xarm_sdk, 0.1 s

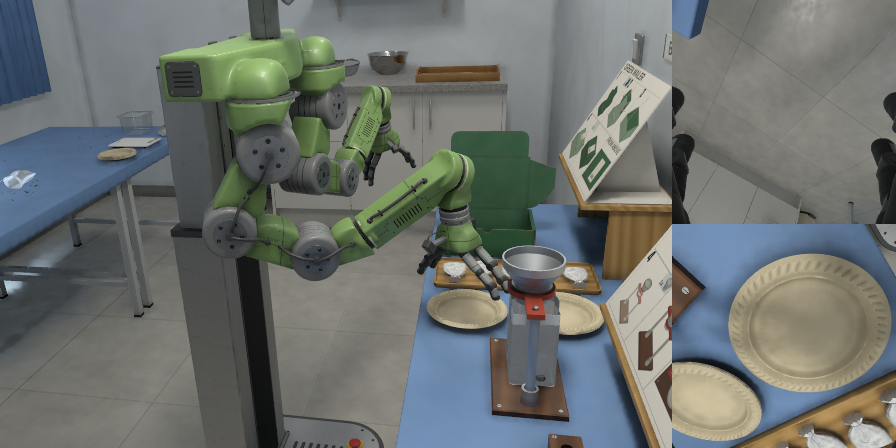R 435 -63 91, 12 3 -99, -76 64 -7, 126, tips 18 -101 127, 18 103 128, -18 102 129, -18 -102 129. L 191 613 134, 9 33 -94, -84 -49 -25, 126, tips 18 74 147, 18 -74 147, -18 -74 147, -18 74 147. Base. Camera 455 -1263 706, -22 91 -37, 98 21 -5
right.set_servo_cartesian([435.2, -63.4, 90.8, -175.9, 5.8, -129.5])
right.set_gripper_position(850)
right.move_thumb(18.5, -101.1, 127.0)
right.move_index(18.4, 102.6, 128.3)
right.move_middle(-18.4, 101.9, 129.0)
right.move_ring(-18.4, -102.1, 128.7)
left.set_servo_cartesian([191.1, 612.6, 134.0, -164.9, 13.4, -56.2])
left.set_gripper_position(850)
left.move_thumb(18.4, 74.0, 146.6)
left.move_index(18.4, -74.1, 146.5)
left.move_middle(-18.4, -74.1, 146.5)
left.move_ring(-18.4, 74.1, 146.5)
base.move(0.0, 0.0, 0.0)

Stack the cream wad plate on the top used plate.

right.set_servo_cartesian([442.1, -27.4, 70.1, -179.2, 1.1, -129.7])
right.move_thumb(18.5, -100.7, 127.1)
right.move_index(18.4, 102.0, 128.3)
right.move_middle(-18.4, 102.2, 128.7)
right.move_ring(-18.4, -102.2, 128.9)
left.set_servo_cartesian([191.8, 613.1, 133.4, -164.9, 13.4, -56.3])
base.move(0.1, 0.0, 0.0)
